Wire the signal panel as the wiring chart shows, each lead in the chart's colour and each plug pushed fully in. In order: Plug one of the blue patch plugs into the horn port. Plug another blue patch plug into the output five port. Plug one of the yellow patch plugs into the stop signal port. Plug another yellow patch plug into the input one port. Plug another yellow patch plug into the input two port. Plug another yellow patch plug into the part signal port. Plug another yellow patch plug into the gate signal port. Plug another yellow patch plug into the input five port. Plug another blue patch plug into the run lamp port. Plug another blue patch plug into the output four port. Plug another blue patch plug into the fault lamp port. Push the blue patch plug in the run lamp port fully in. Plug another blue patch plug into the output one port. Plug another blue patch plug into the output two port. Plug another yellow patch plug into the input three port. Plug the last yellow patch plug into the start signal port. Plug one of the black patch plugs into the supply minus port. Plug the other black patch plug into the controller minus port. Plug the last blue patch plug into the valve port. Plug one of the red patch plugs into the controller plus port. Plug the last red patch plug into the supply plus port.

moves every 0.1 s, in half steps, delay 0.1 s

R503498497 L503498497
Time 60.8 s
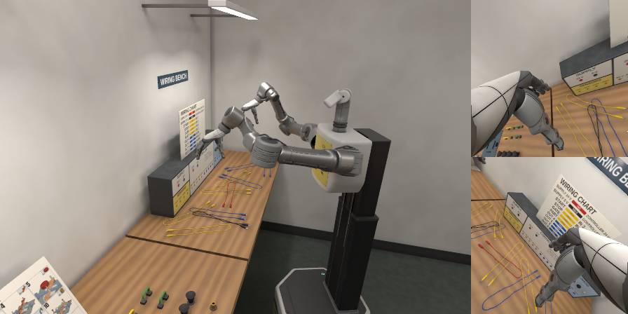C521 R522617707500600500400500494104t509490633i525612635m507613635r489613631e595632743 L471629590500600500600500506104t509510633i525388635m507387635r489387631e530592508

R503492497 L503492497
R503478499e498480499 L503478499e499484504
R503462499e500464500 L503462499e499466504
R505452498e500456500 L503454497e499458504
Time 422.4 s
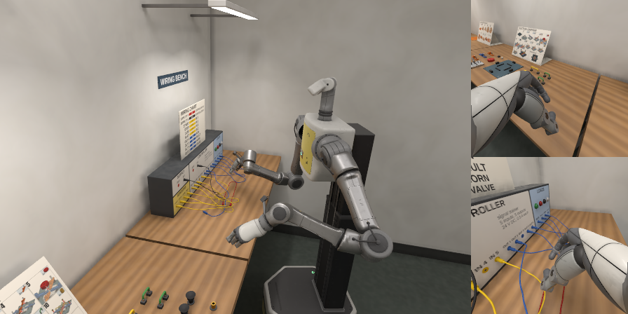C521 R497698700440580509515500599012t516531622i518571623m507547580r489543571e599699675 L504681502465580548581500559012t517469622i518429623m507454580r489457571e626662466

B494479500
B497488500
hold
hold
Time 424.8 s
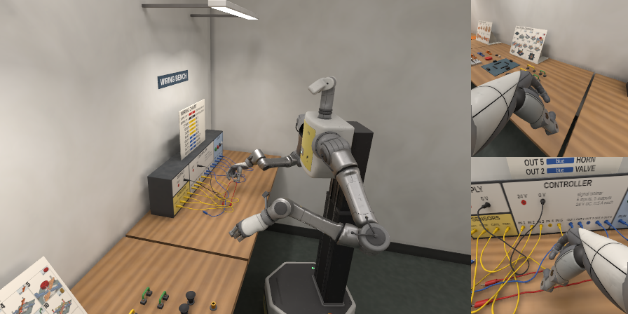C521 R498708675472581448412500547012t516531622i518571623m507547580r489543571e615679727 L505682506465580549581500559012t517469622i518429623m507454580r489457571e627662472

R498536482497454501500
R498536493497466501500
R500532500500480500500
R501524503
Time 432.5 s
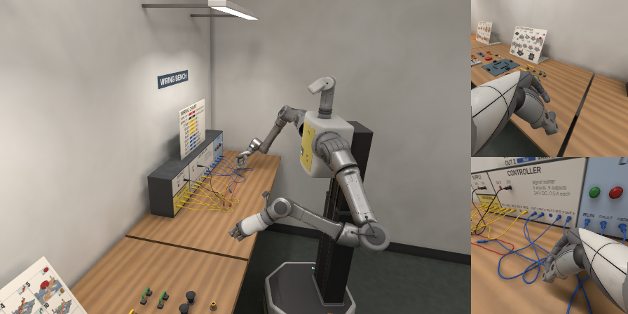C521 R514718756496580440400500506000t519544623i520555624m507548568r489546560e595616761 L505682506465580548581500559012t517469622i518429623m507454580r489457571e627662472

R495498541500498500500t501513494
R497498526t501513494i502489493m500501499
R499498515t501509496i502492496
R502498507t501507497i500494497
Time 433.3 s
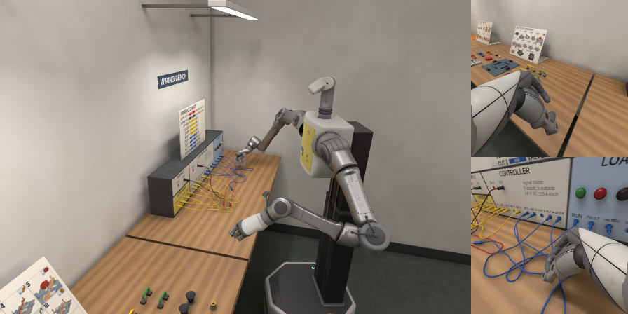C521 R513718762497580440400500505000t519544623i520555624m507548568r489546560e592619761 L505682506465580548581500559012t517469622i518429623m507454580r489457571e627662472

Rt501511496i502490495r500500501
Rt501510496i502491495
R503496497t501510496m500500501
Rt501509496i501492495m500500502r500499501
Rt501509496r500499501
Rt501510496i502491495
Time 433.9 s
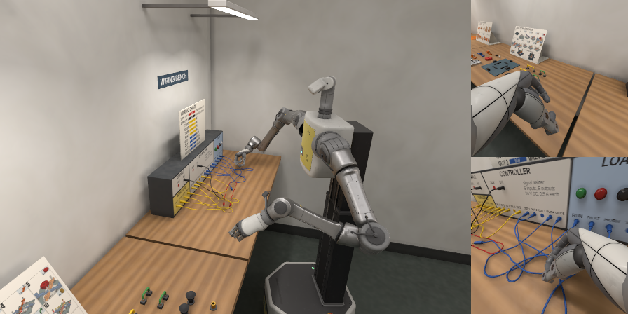C521 R513718762497580440400500505000t519545623i520555624m507548569r489546561e592619761 L505682506465580548581500559012t517469622i518429623m507454580r489457571e627662472

Rt501512495i502489494
Rt501512495m500500499r500501499
Rt501512495
Rt501512495
Rt501512495i502490494
Rt501512495
Rt501512495
Rt501512495
Rt501512495
Rt501512495
Rt501512495
Rt501512495
Rt501512495
Rt501512495
Rt501512495
Rt501512495
Rt501512495
Rt501512495
Rt501512495
Rt501512495
Rt501512495
Rt501512495
Rt501512495
Rt501512495
Rt501512495
Rt501512495
R501492496t501512495
R501470496t500506497i501496497m500500502r500499502
R500448489t499495499i499507499m500497504r500498507
R494440459500496500500t498487500i498514500m499499506r500497508
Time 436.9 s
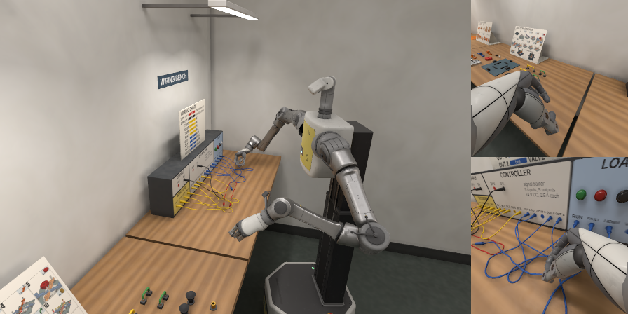C521 R513714762497580440400500506000t519544622i520556623m507548570r489546562e593613761 L505682506465580548581500559012t517469622i518429623m507454580r489457571e627662472

R486446424500494500500t498487500i498514501r500498507
R478464398499490502500m500500503
R475480384499486502500m500500502r500500502
R473488379500486500500m500500505
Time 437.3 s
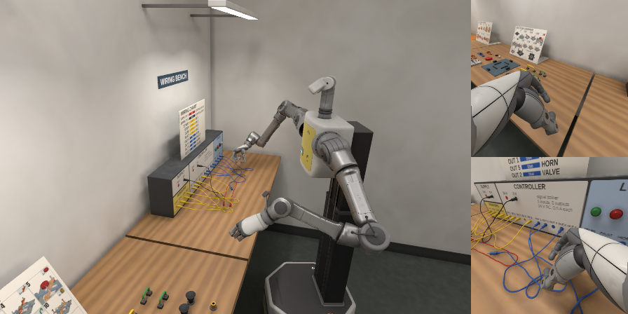C521 R509704744500580440400500499011t517531622i518571624m507546576r489543571e594605762 L505682506465580548581500559012t517469622i518429623m507454580r489457571e627662472

R473492377500486500500m500501504
R475492378498486499500
R475494378498486499500
R475508379499486502500
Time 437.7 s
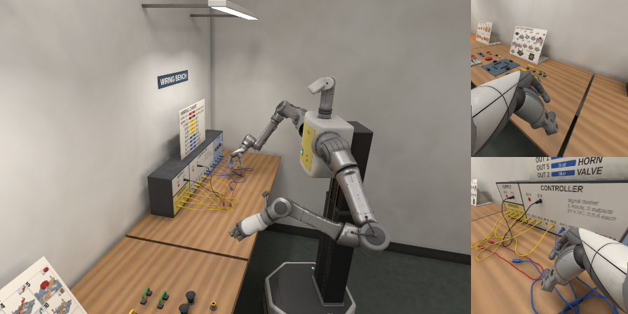C521 R503703717507580440401501489012t516531622i518571624m507547580r489543571e588608761 L505682506465580548581500559012t517469622i518429623m507454580r489457571e627662472

R477528391499488502500
R485550426500490500500
R492562465500492500500
R498552489499496502500
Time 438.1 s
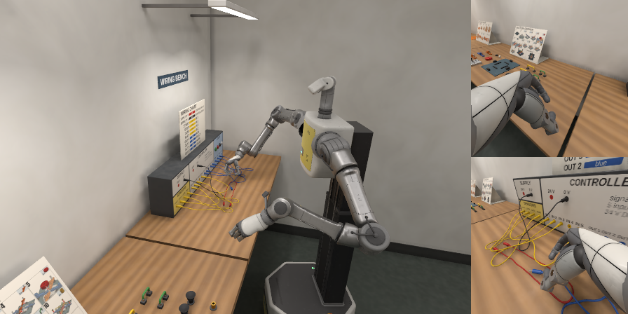C521 R499711697512580441402500480012t516531622i518571624m507547580r489543571e579620758 L505682506465580548581500559012t517469622i518429623m507454580r489457571e627662472

R503534499
R504516500
hold
hold
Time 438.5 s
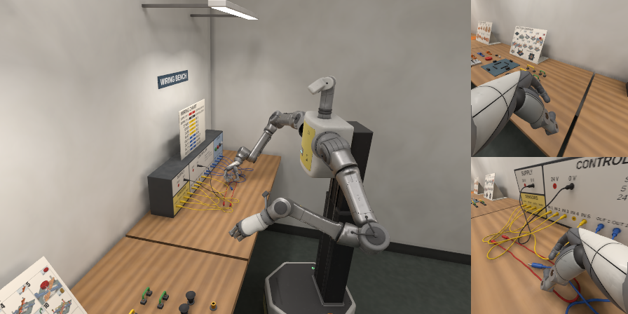C521 R499718696512580441402500479012t516531622i518571624m507547580r489543571e579625757 L505682506465580548581500559012t517469622i518429623m507454580r489457571e627662472

hold
hold
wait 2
R502500501
hold
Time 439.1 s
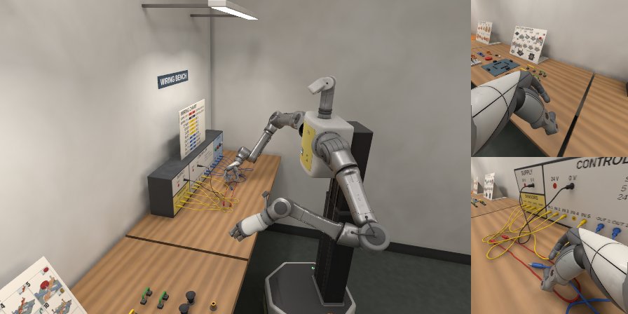C521 R499718696512580441402500479012t516531622i518571624m507547580r489543571e579625757 L505682506465580549581500559012t517469622i518429623m507454580r489457571e627662472

hold
hold
R499500485500496500500t500503500i500496500
R498506471500492500500t500502500i500497499
R497512463502488501500t500506499i501494498m500500498r500501498
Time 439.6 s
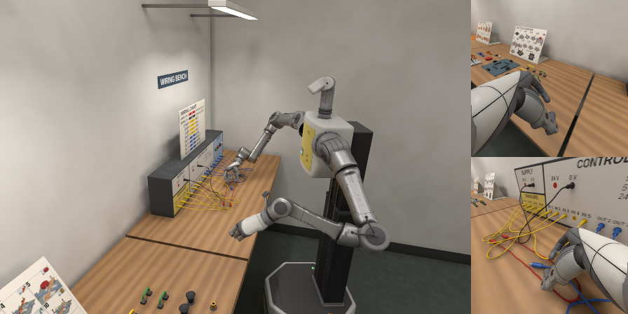C521 R498719694514580441403500477010t517532622i518569624m507547580r489543571e577626756 L505682506465580548581500559012t517469622i518429623m507454580r489457571e627662472

R498516461502488501500t500502500i500498500m500500501r500501500
R500520472t500502500i500497500m500500501
R502522488t500506499i501494498m500500498r500500498
R501520496500500500500t500500501i500501500m499500500r500499501
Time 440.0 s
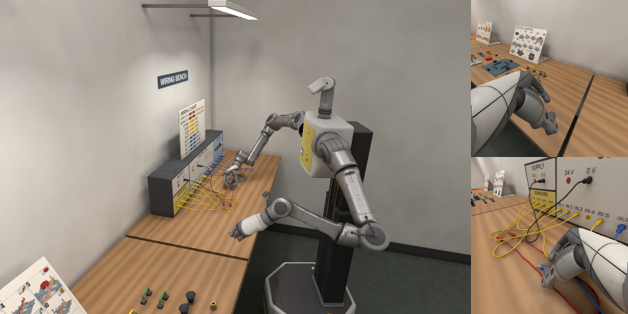C521 R498723688517580442404500471005t517535622i518566623m507547580r489544571e573630754 L505682506465580549581500559012t517469622i518429623m507454580r489457571e627662472

R500516500t500498501i500502501m500500501
R502510501m500500502
R503506499
Rt500499500
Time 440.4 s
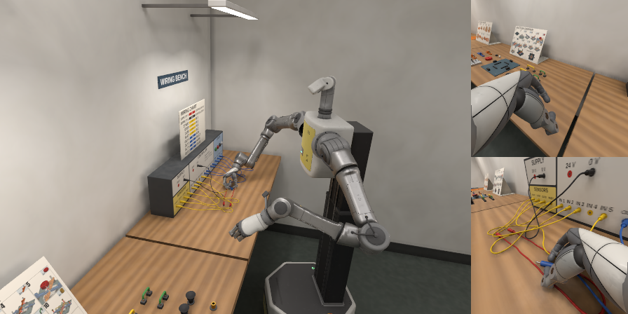C521 R498727688517580442404500471005t517535622i519566624m507547580r489543572e573632753 L505682506465580549581500559012t517469622i518429623m507454580r489457571e627662472

Ri499501500
Rt500501500i499499500
Rt501504500i500495500
hold
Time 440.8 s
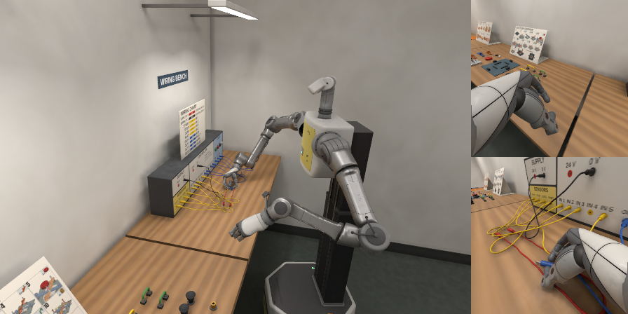C521 R498727688517580442404500471005t517535622i518566624m507547580r489543572e573632753 L505682506465580549581500559012t517469622i518429623m507454580r489457571e627662472

Rt501505500i501495500
Rt500501500i500499500
Rt501505499i501495498m500500499r500500499
Rt501510496i502490495m500500497r500500497
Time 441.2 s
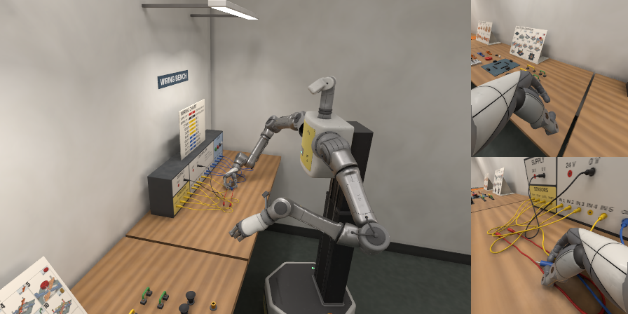C521 R498727688517580443404500471001t518538622i519563624m507547580r489543572e573632753 L505682506465580549581500559012t517469622i518429623m507454580r489457571e627662472

Rt501513496i502488494m500500496
Rt501512496r500500497
Rt501512496m500500497r500500497
Rt501511496m500500497r500500497
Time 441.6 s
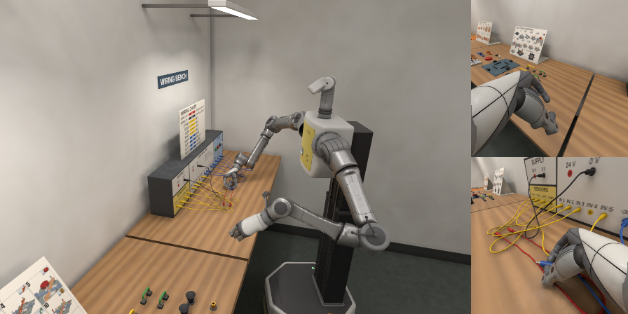C521 R498727688517580443404500471000t518539622i519561623m507547576r489543567e573632753 L505682506465580549581500559012t517469622i518429623m507454580r489457571e627662472

Rt501511496m500500497r500500497
Rt501511496m500500497r500501497
Rt501511496m500500497r500501497
Rt501511496m500500497r500501497
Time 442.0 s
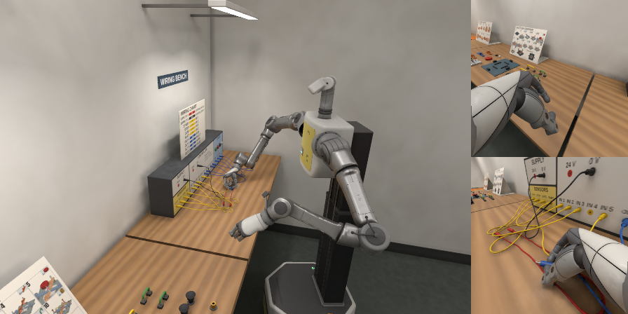C521 R498727688517580442404500471000t518539622i519561623m507547571r489544563e573632753 L505682506465580549581500559012t517469622i518429623m507454580r489457571e627662472

Rt501511496m500500497
Rt501511496m500501498r500501498
Rt501511496m500501498
R503498499t501511496m500502499r500502499
R503488499t501511496m500501499
R503472499t501510497i502491496
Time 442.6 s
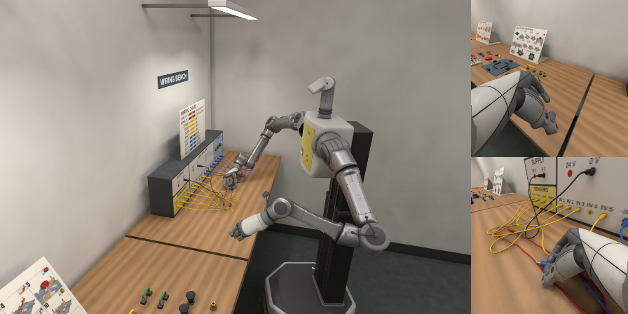C521 R498726688517580443404500471000t518539622i519561623m507549568r489546560e573631753 L505682506465580549581500559012t517469622i518429623m507454580r489457571e627662472

R510452502500506500500t500506498i501494497
R519434507501514498500t500505499i501495498
R535418515501528498500
R546408526500540496500t500507498i501493497
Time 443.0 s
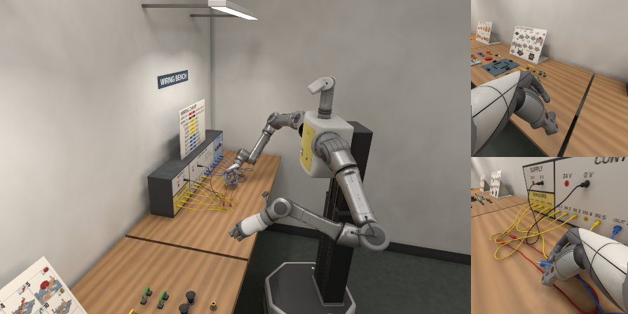C521 R500715689513580442402501479000t518539622i519562624m507549567r489547560e583622758 L505682506465580549581500559012t517469622i518429623m507454580r489457571e627661472

R550422549500546496500t501509497i502491496
R549446569500546496500t501510496i502490495
R546468588500546496500t501511496i502489495
R541484601500548496500t501511495i501489494e603492498
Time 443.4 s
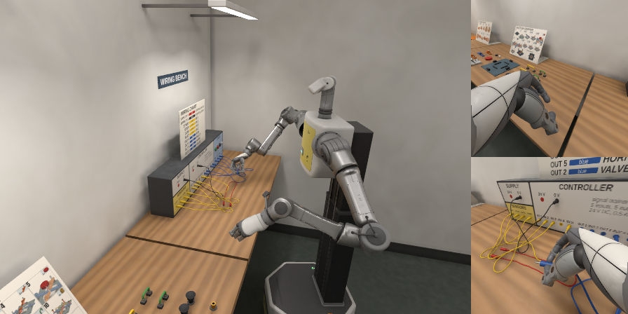C521 R510700701496580441401505513000t518539622i520561624m507549567r489547560e608616762 L505682506465580549581500559012t517469622i518429623m507454580r489457571e627661472

R540494611498550495500t501512496e595496493
R541498613498550495500t501512496e594500488
R541498613500552496500e585504485
R541498613499552497500e577502484
